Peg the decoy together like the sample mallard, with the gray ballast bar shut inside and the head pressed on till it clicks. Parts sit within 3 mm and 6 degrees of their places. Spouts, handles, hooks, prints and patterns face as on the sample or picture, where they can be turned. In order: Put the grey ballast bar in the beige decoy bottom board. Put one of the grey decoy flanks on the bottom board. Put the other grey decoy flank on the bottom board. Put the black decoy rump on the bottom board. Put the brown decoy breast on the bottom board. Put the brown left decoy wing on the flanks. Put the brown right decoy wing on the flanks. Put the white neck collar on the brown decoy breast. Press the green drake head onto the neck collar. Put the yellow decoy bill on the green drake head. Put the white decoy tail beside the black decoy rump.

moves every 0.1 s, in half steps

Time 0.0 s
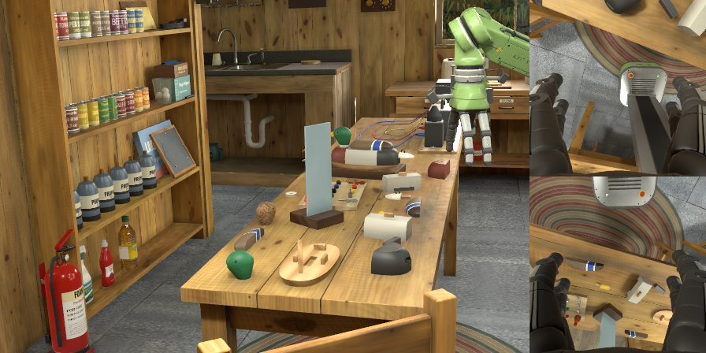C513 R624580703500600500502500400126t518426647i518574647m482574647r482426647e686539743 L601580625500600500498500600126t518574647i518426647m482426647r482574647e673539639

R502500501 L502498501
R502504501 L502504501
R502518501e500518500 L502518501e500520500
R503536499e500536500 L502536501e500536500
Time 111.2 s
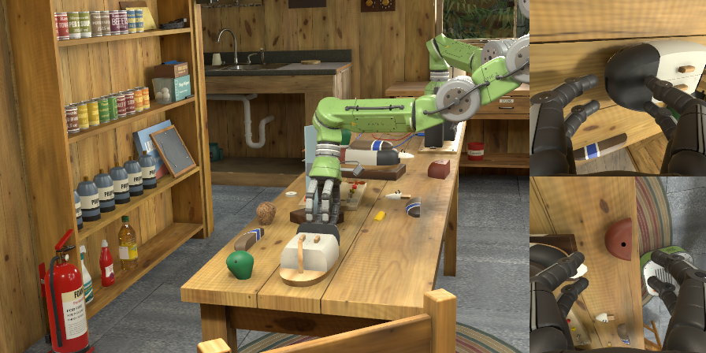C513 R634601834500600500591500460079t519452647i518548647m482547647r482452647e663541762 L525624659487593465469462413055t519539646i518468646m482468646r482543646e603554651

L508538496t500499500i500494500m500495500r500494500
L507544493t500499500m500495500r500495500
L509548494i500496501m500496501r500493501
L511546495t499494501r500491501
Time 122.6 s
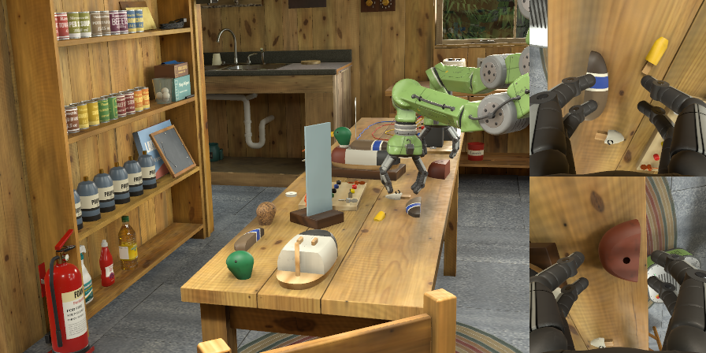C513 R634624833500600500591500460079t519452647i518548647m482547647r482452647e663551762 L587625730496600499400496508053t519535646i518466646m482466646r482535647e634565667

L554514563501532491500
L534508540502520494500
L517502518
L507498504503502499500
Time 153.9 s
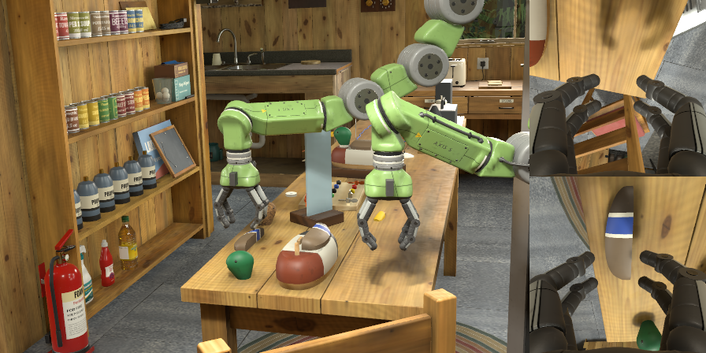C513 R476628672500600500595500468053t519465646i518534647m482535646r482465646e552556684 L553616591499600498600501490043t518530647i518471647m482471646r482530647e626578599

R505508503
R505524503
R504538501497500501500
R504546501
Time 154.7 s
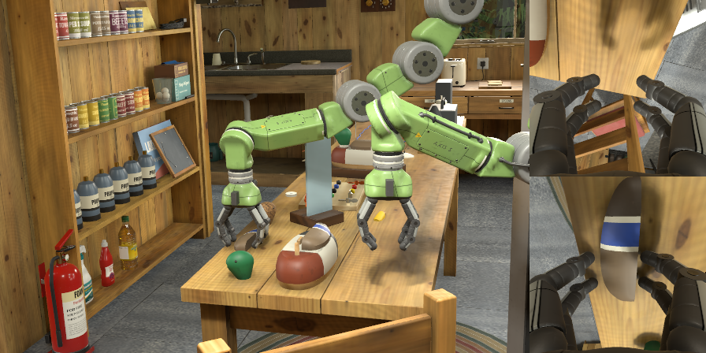C513 R477640672500600499595500468054t519465646i518535646m482535646r482465646e551557684 L553616591499600498600501490043t518530647i518471647m482471646r482530647e626578599

R504502501
hold
Rt500502500i500498500m500498500r500502500
Rt500508500i500492500m500492500r500508500
Rt500512500i500488500m500488500r500512500
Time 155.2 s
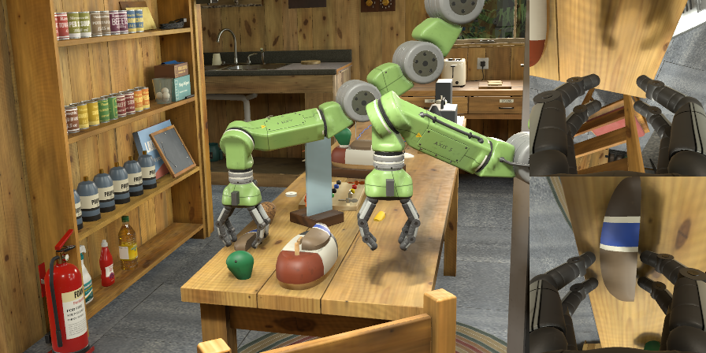C513 R477640672500600499595500468053t519466646i518535646m482534646r482465646e551557684 L553616591499600498600501490043t518530647i518471647m482471646r482530647e626578599

Rt500502500i500497500m500497500r500503500
Rt500508498i500486497m500487497r500513497
Rt500515495i500476493m500478493r500522493
Rt500522492i500469488m500470488r500530488
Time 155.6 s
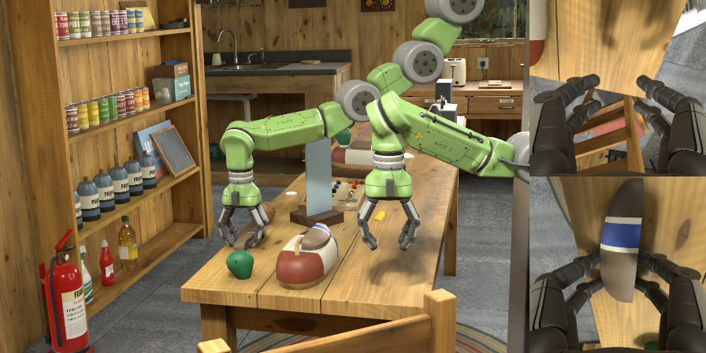C513 R477640672500600499595500468036t519474646i518526646m482525646r482475646e551557684 L553616591499600498600501490043t518530647i518471647m482471646r482530647e626578599

Ri500472489
Rr500528489
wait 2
R503496499
R503490499
R506478494499500497500
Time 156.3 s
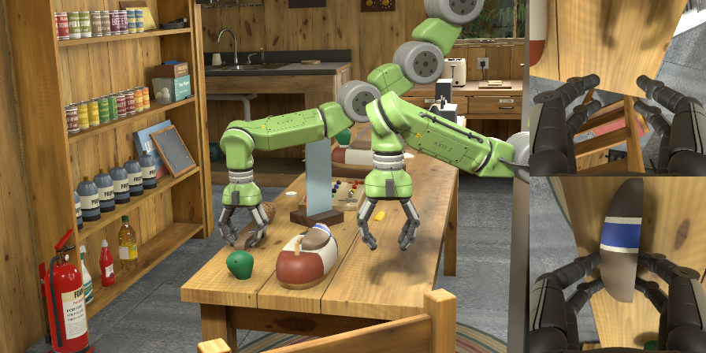C513 R477639672500600499595499468035t519475646i518526645m482524645r482475645e551558684 L553616591499600498600501490043t518530647i518471647m482471646r482530647e626578599

R513462485499502494500
R527440460496502488500
R542422437493502478500
R555408414490500472500
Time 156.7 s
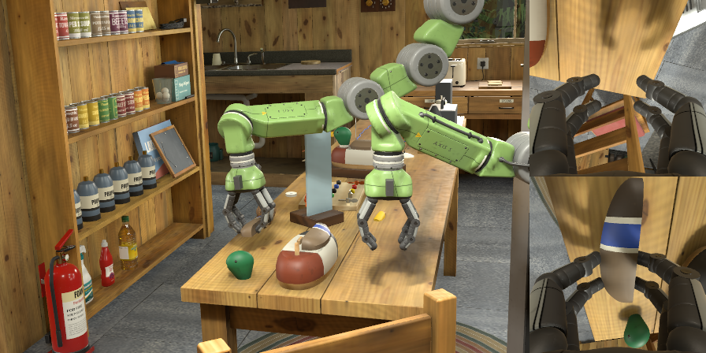C513 R484626663511599496594488467035t519475646i518526645m482524645r482475645e552556682 L553616591499600498600501490043t518530647i518471647m482471646r482530647e626578599

R563410403489502466500
R566434398489502463500
R566462398489502463500
R566490402487502465500
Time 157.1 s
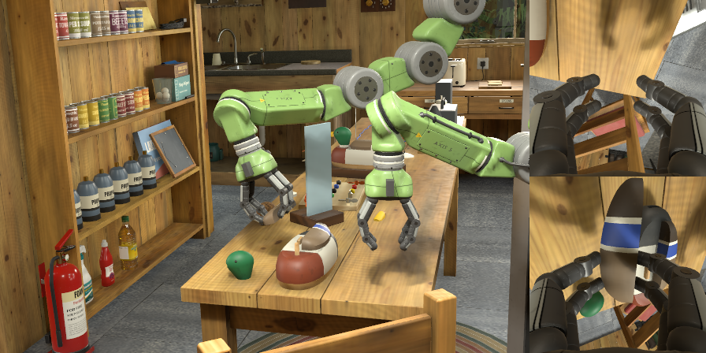C513 R496615644532594489588466468035t519475646i518526645m482524645r482475645e549548674 L553616591499600498600501490043t518530647i518471647m482471646r482530647e626578599

R561508413488502468500
R547516438490500476500
R530514460493500486500
R515508481
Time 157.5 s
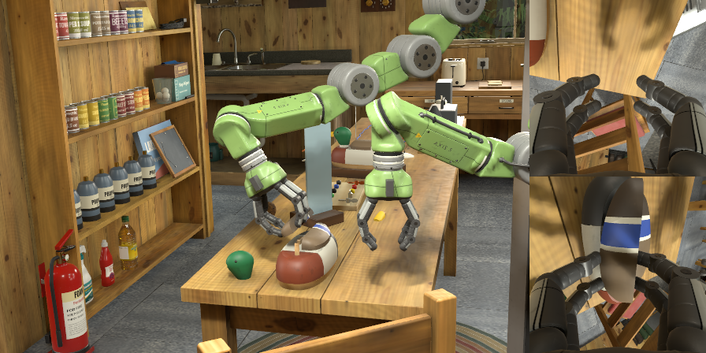C513 R506618629548586482581449470035t519475646i518526645m482524645r482475645e546545668 L553616591499600498600501490043t518530647i518471647m482471646r482530647e626578599

R508502496
hold
hold
hold
hold
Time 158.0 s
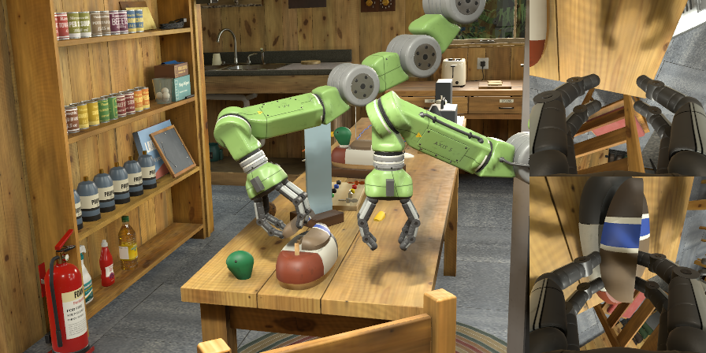C513 R506618629548586482581449470035t519475646i518526645m482524645r482475645e546546668 L553616591499600498600501490043t518530647i518471647m482471646r482530647e626578599

hold
hold
R503498502
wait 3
R507498500498500499500
R510500499497498498500
R511504498496496499500
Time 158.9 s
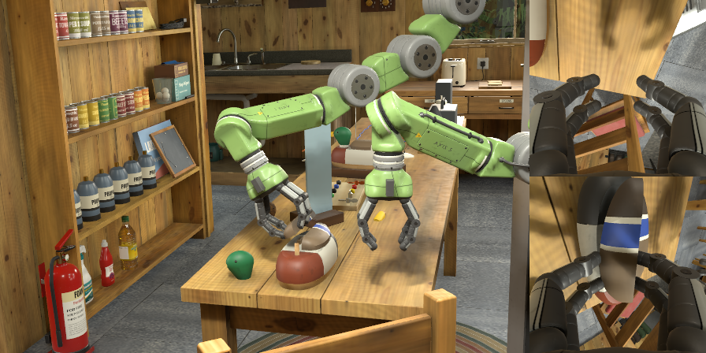C513 R507618629549585481580448472035t519475646i518526645m482524645r482475645e546546668 L553616591499600498600501490043t518530647i518471647m482471646r482530647e626578599

R511510498
R507514500
R506514502
R504508501
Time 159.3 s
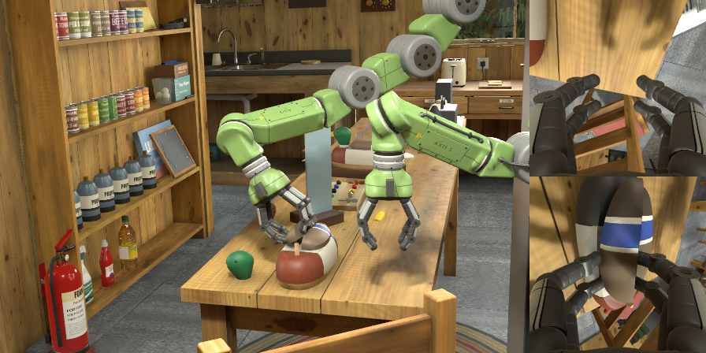C513 R508622628549585481581447473035t519475646i518526645m482524645r482475645e546547668 L553616591499600498600501490043t518530647i518471647m482471646r482530647e626578599

R502502501
hold
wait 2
Rt500510497i500485496m500486496r500515496
Rt500501500i500499500m500499500r500501500
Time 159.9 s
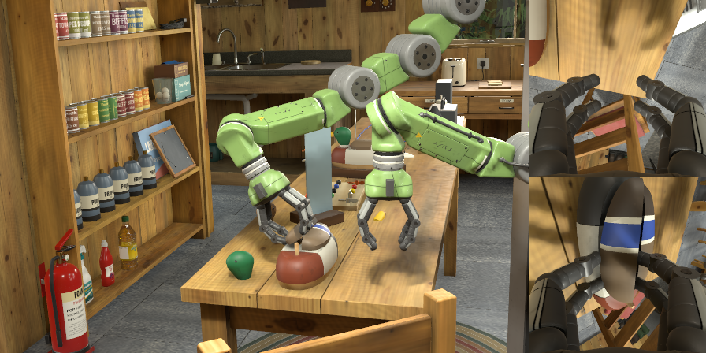C513 R507622628549585481581448473035t519475646i518526645m482524646r482475645e546547668 L553616591499600498600501490043t518530647i518471647m482471646r482530647e626578599

Rt500499500i500501500m500501500r500499500
Rt500498500i500501500m500501500r500498500
Rt500498500i500501500m500501500r500497500
Rt500497500i500502500m500501500r500496501
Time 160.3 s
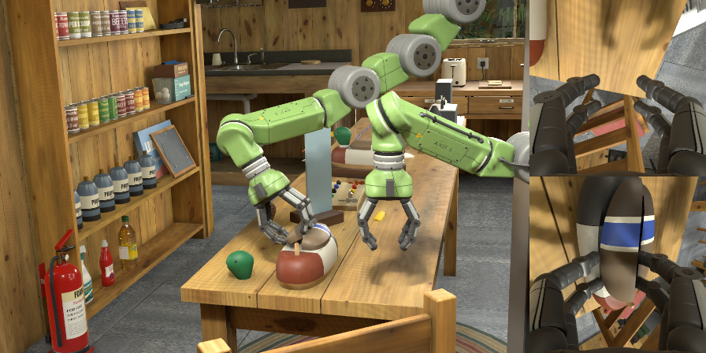C513 R507622628549585481581448473040t519472646i518528646m482527646r482474646e546547668 L553616591499600498600501490043t518530647i518471647m482471646r482530647e626578599

Rt500497500i500503500m500503500r500496500
Rt500498500i500503500m500502500
Ri500503500r500499500
Ri500503500
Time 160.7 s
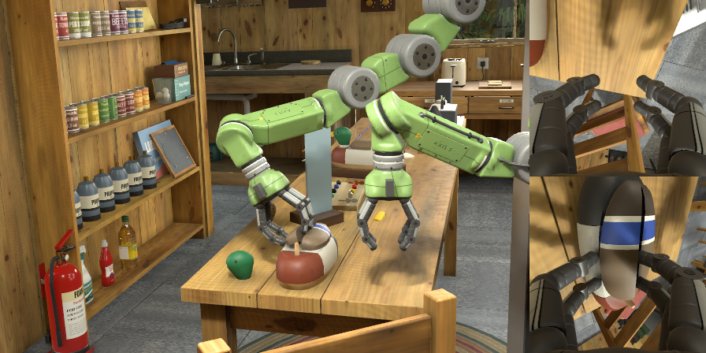C513 R507622628549585481581447473045t519470646i518530646m482529646r482470646e546547668 L553616591499600498600501490043t518530647i518471647m482471646r482530647e626578599

Ri500502500m500502500r500499500
R504496501499500502500t500499500m500503500
R504492501502500508500r500498500
R504486501508500517500t499498501i500500501
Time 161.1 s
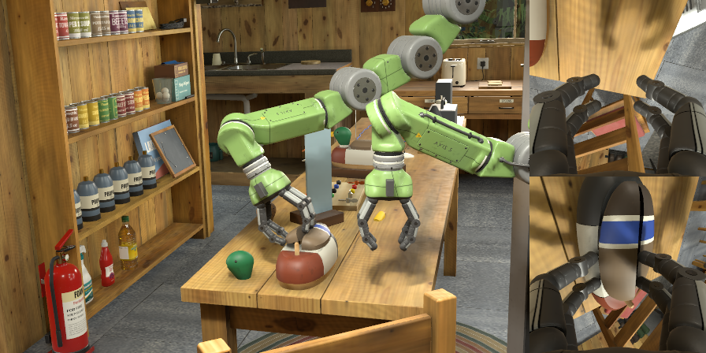C513 R508621628548585481581448473047t519469646i518532646m482531646r482469646e548549669 L553616591499600498600501490043t518530647i518471647m482471646r482530647e626578599

R504480501513502528500r500499501
R506474499516502537500i500500501
R506470499517502543500
R506470499517502543500
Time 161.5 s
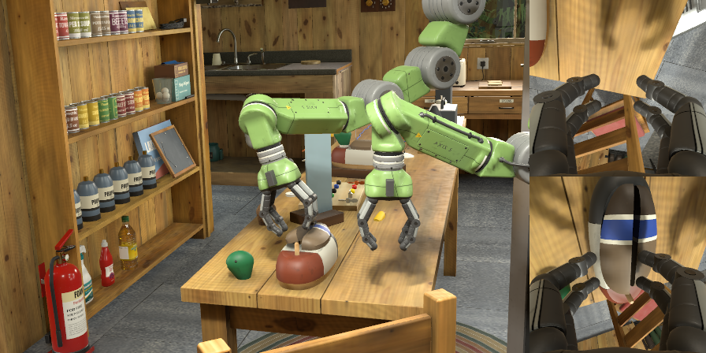C513 R507617629523597490591475467049t518467647i518532647m482532646r482468647e562557669 L553616591499600498600501490043t518530647i518471647m482471646r482530647e626578599

R512476496515502534500t500506500i500494500m500495501r500506500
R523484494510502521500t500511500i500489500m500490501r500511500
R530492491505500511500t500506498i500492498m500493499r500508498
R532498492t500502500i500498500m500499500r500501500
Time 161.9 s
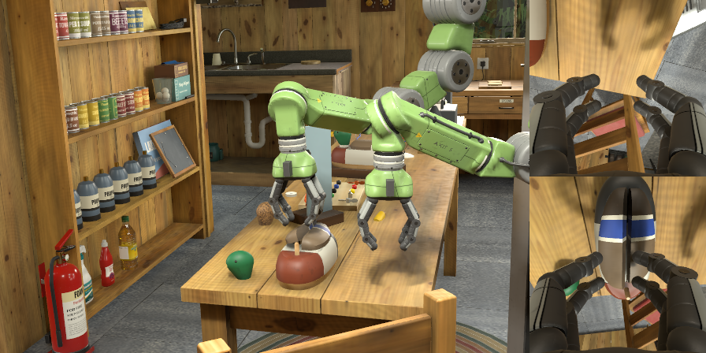C513 R510613628506600497593494465035t518475647i518526647m482526647r482474647e572561670 L553616591499600498600501490043t518530647i518471647m482471646r482530647e626578599

R523500494t500503500i500497500m500497500r500503500
R513500499t500509498i500489497m500488497r500511497
Rt500501500i500498500m500498500r500501500
Rt500503499i500495499m500495499r500504499
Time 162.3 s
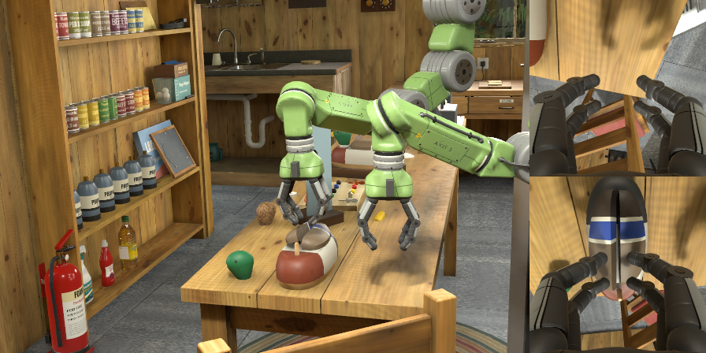C513 R514613627505600498594495465021t518481645i518518645m482518645r482482645e574562670 L553616591499600498600501490043t518530647i518471647m482471646r482530647e626578599

Rt500497502i500504502m500504502r500497502
Rt500499501m500502501
Rr500498501
R497498501
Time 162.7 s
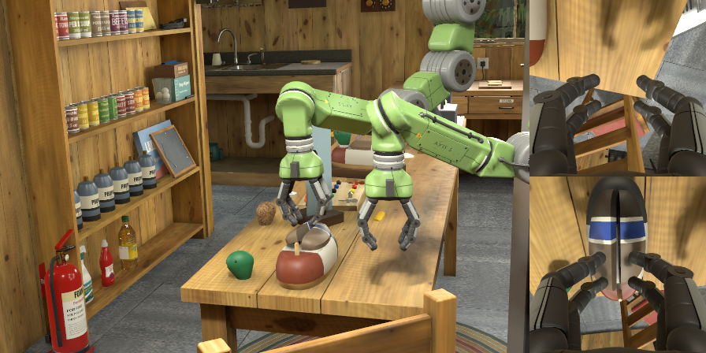C513 R514613627505600498594495465026t518479647i518521647m482521647r482479647e574562670 L553616591499600498600501490043t518530647i518471647m482471646r482530647e626578599

R493500503
R485500504
R481502507
R484508506500500500500
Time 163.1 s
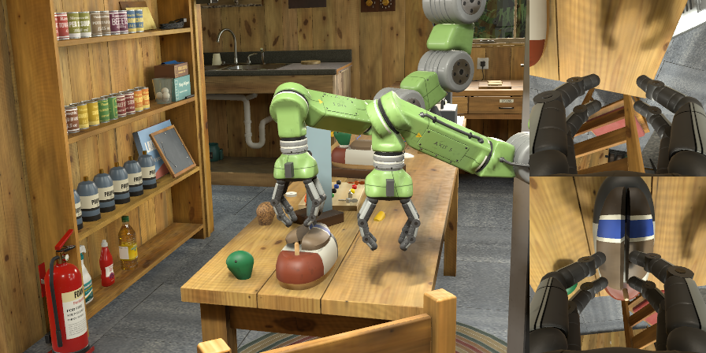C513 R511614627505600498594494465027t518479647i518521647m482521647r482479647e572561670 L553616591499600498600501490043t518530647i518471647m482471646r482530647e626578599

R492514504
R499516502
R503512499
hold
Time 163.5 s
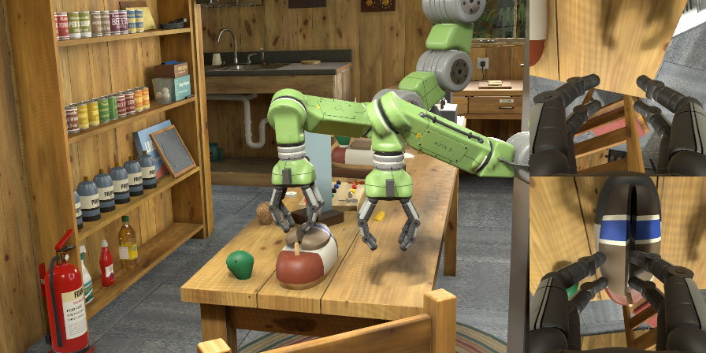C513 R509617628506600498594494465027t518479647i518521647m482521647r482479647e571562670 L553616591499600498600501490043t518530647i518471647m482471646r482530647e626578599

R506500499
R508498498
R508498498
R508498498
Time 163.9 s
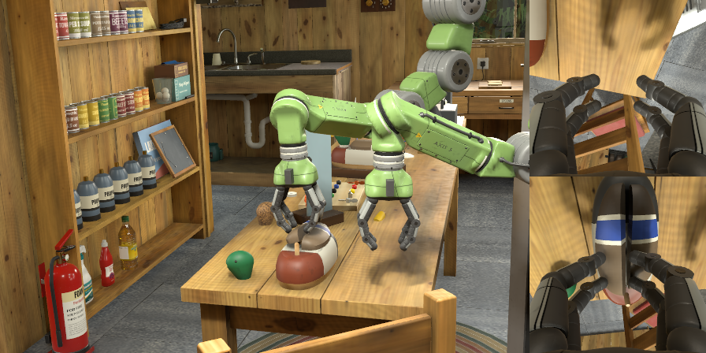C513 R510617627505600498594494465027t518479647i518521647m482521647r482479647e572562670 L553616591499600498600501490043t518530647i518471647m482471646r482530647e626578599

hold
R504496501
R503492502
R504486501
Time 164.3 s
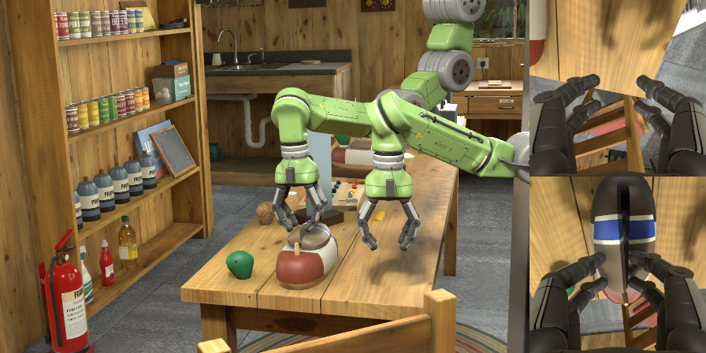C513 R511616627505600498594494465027t518479647i518521647m482521647r482479647e573562670 L553616591499600498600501490043t518530647i518471647m482471646r482530647e626578599

R506482499
R509484497
R514492497
R511498498
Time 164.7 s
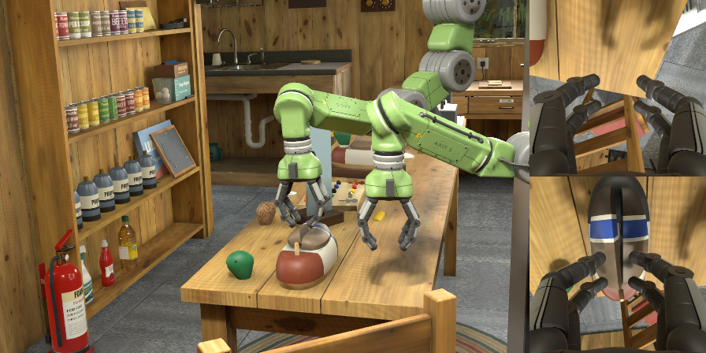C513 R513614627505600498594494465027t518479647i518521647m482521647r482479647e574562670 L553616591499600498600501490043t518530647i518471647m482471646r482530647e626578599

hold
R503498499
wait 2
R504502501
R504508501
